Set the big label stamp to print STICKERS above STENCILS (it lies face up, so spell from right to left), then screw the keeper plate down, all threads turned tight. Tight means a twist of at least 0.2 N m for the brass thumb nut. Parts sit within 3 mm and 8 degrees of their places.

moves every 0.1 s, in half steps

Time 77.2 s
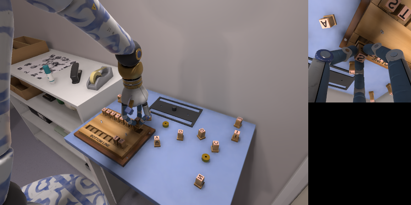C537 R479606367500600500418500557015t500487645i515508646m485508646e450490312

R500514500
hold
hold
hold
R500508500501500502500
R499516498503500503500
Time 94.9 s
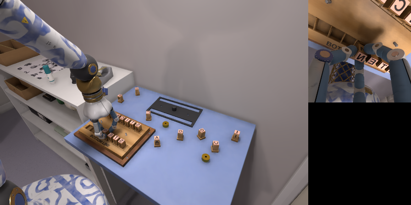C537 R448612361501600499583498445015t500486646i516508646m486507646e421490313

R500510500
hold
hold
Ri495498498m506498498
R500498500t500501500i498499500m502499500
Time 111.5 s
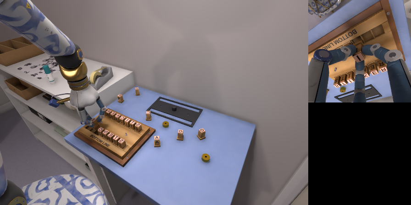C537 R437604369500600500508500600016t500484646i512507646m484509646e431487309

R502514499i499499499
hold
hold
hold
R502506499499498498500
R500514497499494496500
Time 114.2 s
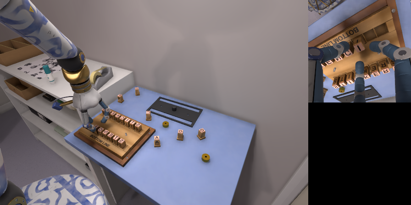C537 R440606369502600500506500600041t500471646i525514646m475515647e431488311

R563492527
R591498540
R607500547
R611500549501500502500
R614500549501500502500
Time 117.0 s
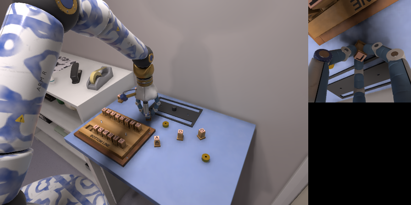C537 R487617390500600500507500600015t500485645i515507646m486506646e454507333

R500488500m507499497
R496476498500506500500
R486464496500516500500
R465444490500538500500
R445430482500560500500i493498497
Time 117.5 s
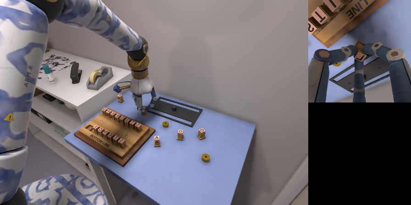C537 R481607389500600501527499596015t500486645i515507646m486507646e450502329

R427440474500580500500
R417462472499594498500
R413484473497598500500e431476473
R408494471498600501500e434482473
R411498471500600500500i493499497e441482472
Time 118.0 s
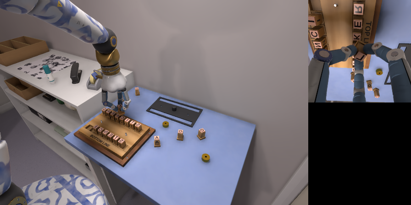C537 R458600381500600500592500540015t500486645i515507646m486507646e432493320

R411500471500602500500e444484469
R411500471500600500500
R414500471500598500500
R424500473500586500500
R439502479500568500500
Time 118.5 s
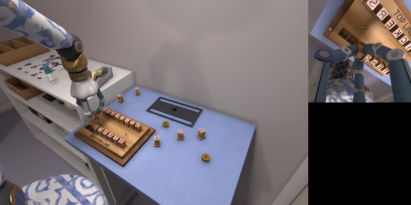C537 R436600374501600500590500456015t500486645i515507646m486507646e418490311

R464516489498544501500
R482528494498522501500
R494530500
R499524498m508499497
R502514499
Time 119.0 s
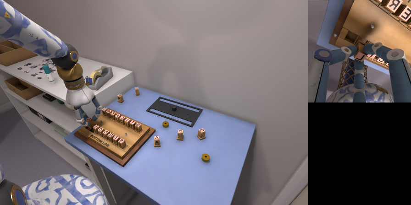C537 R432607372500600500582500443015t500486645i515507646m486507646e414492313

Ri492498497
hold
hold
R502508499
R503516497i492499497
R503516497
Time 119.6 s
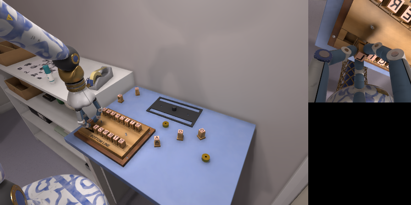C537 R432609372500600500582500443015t500486645i515508646m486507646e414492314

R502516499
R500518500m507499497
R500518500
R500510500
Ri492498497m508499497
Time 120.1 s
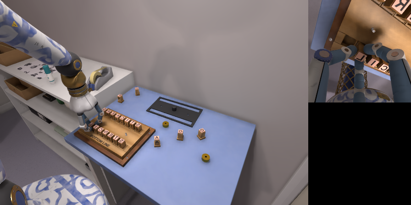C537 R432613372500600500582500443015t500486645i515508646m486507646e414494317

hold
hold
R500498500t500501500i496499499m504499499
Rt500499500i499500500m500499500
Ri501500500m499500500
Rt500498500i501501500m499501500
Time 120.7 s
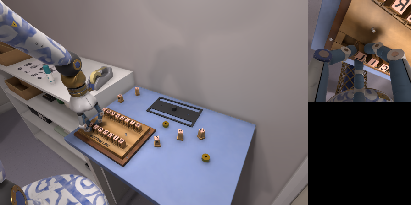C537 R432613372500600500582500443018t500485645i516508646m484507646e414494316

Rt500497500i502501500m498502500
R500498500t500497500i502502500
R500496500t500490501i507505500m493505500
R500490500t500489501i507505500m492505500
R500480500m493505500
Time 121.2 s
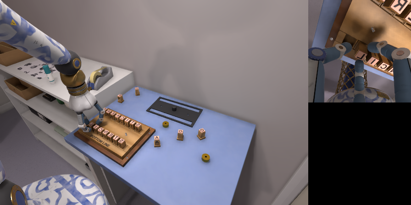C537 R432611372500600500582500443036t500474646i523513646m477512646e414494316

R501472502500498500500i503502500
R508472512502488499500t500498500
R515480527502472499500
R529490552502448499500
R543496574506426498500
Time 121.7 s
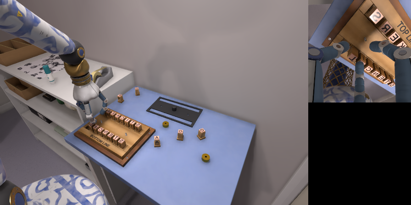C537 R437606381501600502595499470042t500471646i525514646m475514647e417493316

R552500587507412496500
R555500590506408495500
R554502593506406495500
R556502595508404493500e546540553
R559500595508404491500
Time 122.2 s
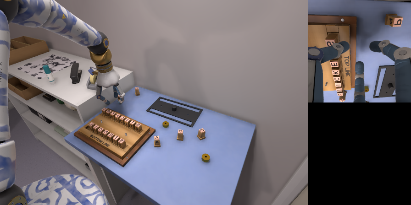C537 R452606406502600509584494554042t500471646i525514646m475515647e429503331

R556502595508404488500
R556506595508406488500
R553512594507406486500
R552520590507410486500
R547524581507418486500
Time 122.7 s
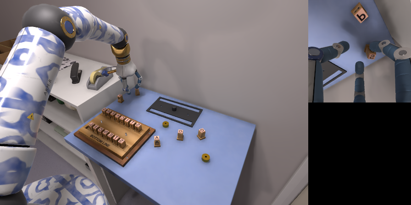C537 R466608429504599515520484597042t500471646i525514646m475515647e444520345

R536520559504440489500
R522514537503462492500
R507506518505482496500
R502500506
hold
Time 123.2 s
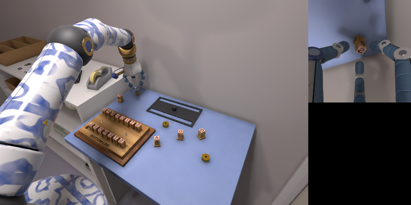C537 R471611438504598519487482597042t500471646i525514646m475515647e449531349

hold
R500508503t500502500i498499500m502499500
R501516504t500508500i493496500m507496500
R501524504t500511500i490494500m510494500
R501524504500502500500t500511500i490494500m510494500
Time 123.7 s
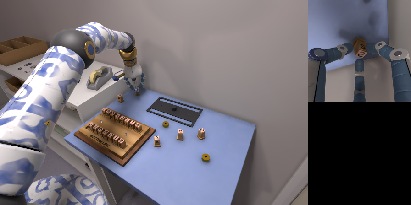C537 R471614439504598519487482597029t500478646i519511647m480512647e450534350

R501518504t500501500i498499499m503499499
R500512503t500505498i494497497m507496497
R501506502i493497497
Rm507496497
R500500500
Rm506498498
hold
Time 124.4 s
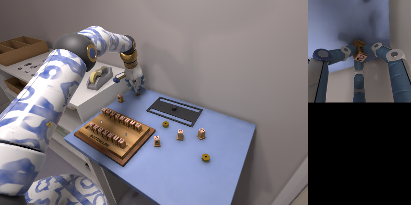C537 R472617440504598519488482598016t500485645i515507646m485507646e450536351

hold
R500494500
R499488498
R498478494498504501500
R492466488498512501500
R479446470495532504500
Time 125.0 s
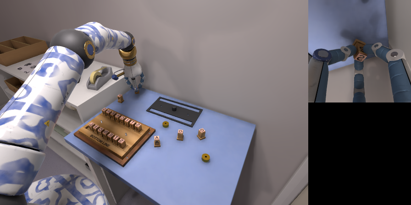C537 R471613438505598518492482598016t500485645i515507646m485507646e449532350

R464432452495552507500m507499497
R452438433494570508500
R445456421491582508500
R441478416490588506500i494498497
R438492416491590505500
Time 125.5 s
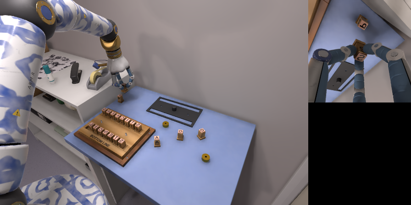C537 R459600423506599510548488587016t500485645i515507646m485507646e436512340

R441498416491590502500m506499498e433460463
R441500416492590499500
R438500416493590498500
R438498416493590495500i493499497
R439498418493590492500
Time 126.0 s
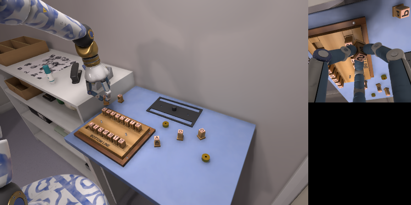C537 R443600400509600498597492523016t500485645i515507646m485507646e419501328

R440500419495588491500
R444502424495582491500m506498497
R450504430494574490500
R465518451495550491500
R481532472498530494500
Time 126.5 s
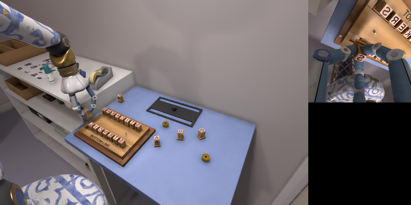C537 R427602378511598486585483449016t500485645i515507645m485507646e408498319

R492532488499516498500
R497524497
R500512500
Rm506499498
hold
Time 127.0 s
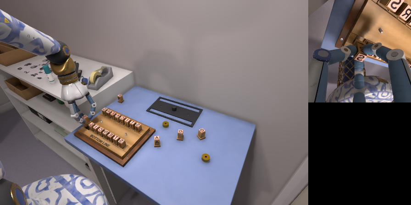C537 R426607377511598485581482443016t500485645i515507645m485507646e406500320

hold
R503508497502496499500
R506516495503494500500
R505516496
R502514499
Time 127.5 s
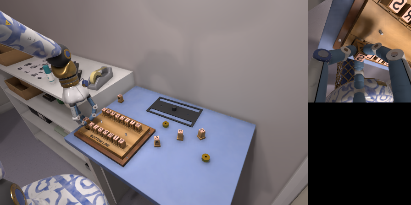C537 R427610376511598486582483445016t500485645i514507645m485507646e406500321

R500518500
R500518500
R500512500
hold
hold
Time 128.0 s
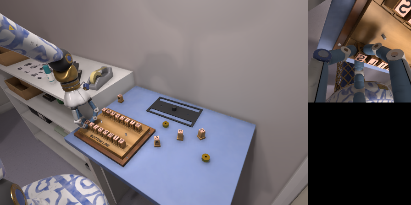C537 R427613376511598486582483445016t500485645i514508645m485507646e405501322

R500498500t500501500i495499498m505499498
Rt500501500i498500499m502500499
R500498500t500499500i501500500m499500500
Rt500498500i501501500m499501500
Rt500497500i501501500m498501500
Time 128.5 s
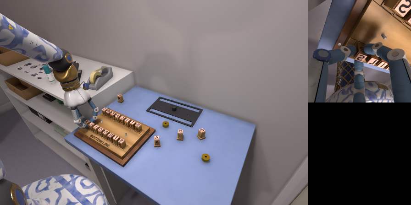C537 R427613376511598486582483445018t500485645i516508646m484508646e406501322

Rt500497500i502501500
R500496500t500494500i505503500m495503500
R500490500t500490501i508505501m493505501
R500480500
R503472500t500494501m496504500
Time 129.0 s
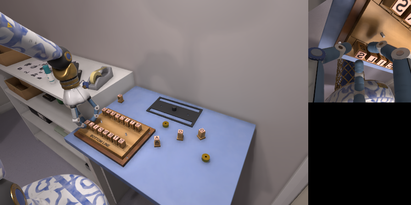C537 R427610376511598486582483445036t500474646i523512646m477512647e406500321

R515472502498492501500i502502500m498502500
R532476509500484503500
R560486520500470506500i501501500
R585496524499456508500
R602500528499448511500
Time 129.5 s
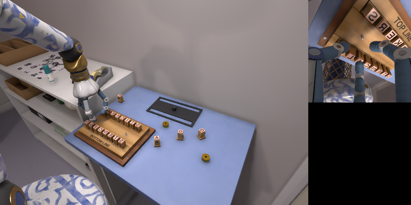C537 R439606380510599488593487465041t500472646i525514646m475514647e414498323

R608500533499446511500
R610500532501444510500
R610500532502442509500
R610498532502442509500
R611500533502442509500e569526527
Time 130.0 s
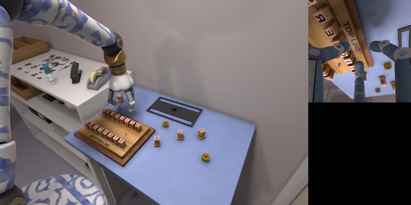C537 R469605389505600492598496517041t500471646i525514646m475514647e434502331

R611502533504442507500
R610502532505444506500
R611510533505442506500
R608520533504442505500
R601528531504446505500
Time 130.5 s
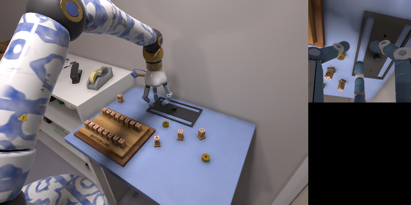C537 R500608398502600497575501566041t500471646i525514646m475514647e456514338

R592532526505452503500
R568528520504466502500
R540518513504478502500
R517508507
hold
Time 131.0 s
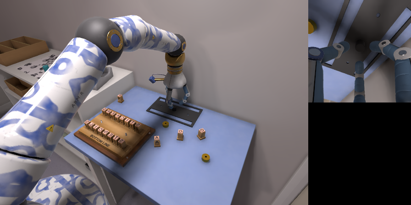C537 R516613403500600500554500584041t500471646i525514646m475514647e470527340

hold
hold
hold
R500508500500498500500t500502500i498499500m502499500
R498518501t500508500i493496500m507496500
R500526500t500512500i490494500m510494500
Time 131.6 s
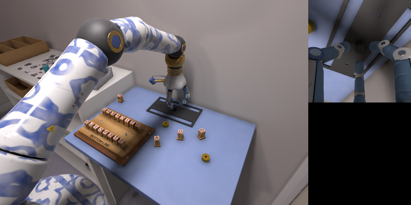C537 R515616403500600500554500584036t500474646i523513647m477513647e470528341

R500526500t500512500i490494500m511494500
R500520500t500504500i497498500m503498500
R500514500t500504498i493496497m507496497
Rt500509495i487493493m513493492
Rt500515492i481489488m519489488
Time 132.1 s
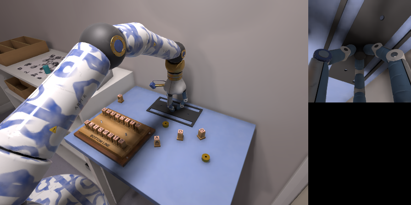C537 R516620403500600500554500584016t500484646i514508646m486508646e470530341

hold
Rt500511495i486492492m515492492
Rt500508496i489494494m512494494
R500498500
R499484498
R496464498
R483440493
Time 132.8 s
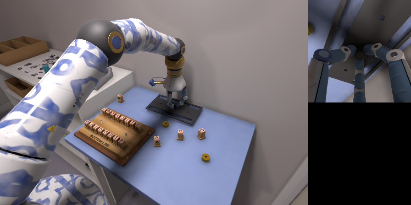C537 R515617403500600500554500584015t500485645i514508645m486508646e470528341

R468424485
R447432472499502498500t500509496i488493493m513493493
R429454464t500511495i486492492m515492492
R419478459498502501500t500512494i484491490m517491490
R418494457498502501500t500513493i483490489m517490489
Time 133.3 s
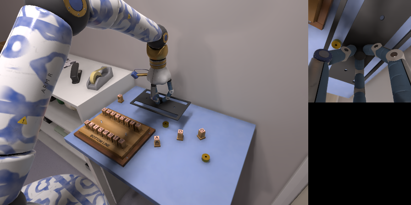C537 R500603395500600500555499584014t500485645i514508645m487507646e458509333

R418498457
R416498459498502501500
R416498459
R415498457498502501500
R418498457500502500500
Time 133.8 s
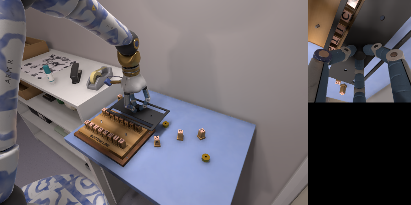C537 R474603383500600500556499583014t500485645i513507645m487507645e446496323

R419498459500502500500
R419498459498502501500
R422498462
R438500469498502501500
R455500476
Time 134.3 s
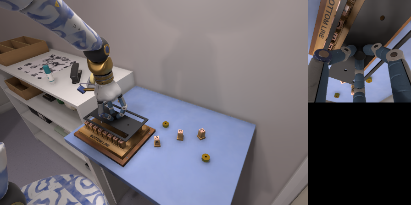C537 R455603373501600500557499582014t500485645i513507645m487507645e437489313

R475504487
R492508497
R498508501
R500502500
hold
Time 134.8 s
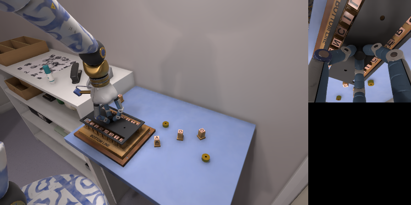C537 R453605372500600500558500582014t500485645i513507645m487507645e436489313

hold
hold
R500502500
R499504498
R499506498
R500508500
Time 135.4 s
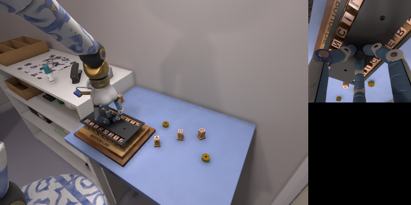C537 R453606372500600500557500582014t500485645i513507645m487507645e436489313

R500510500
R500508500
hold
hold
hold
R500502500
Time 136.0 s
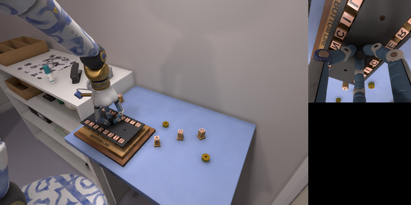C537 R453607372500600500557500582014t500485645i513507645m487507645e436490314

R500506500
R502508499
R502510499
R500510500
R500510500
